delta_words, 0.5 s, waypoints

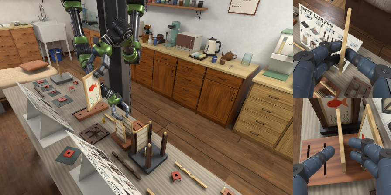R -113 635 777, 50 63 -59, -77 1 -64, 21, tips 0 -20 145, 12 18 147, -12 19 147. L -206 304 651, -16 67 -73, -97 4 25, 0, tips 0 10 144, 12 -7 147, -12 -7 146. Base. Camera 795, 2 54 84, 100 -4 0

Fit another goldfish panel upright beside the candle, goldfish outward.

R right 2 down 7 near 3 tipaway 0 close 7t500505500i500494500m500495500 L right 0 close 1t500483492i500515493m500513494 B500500500
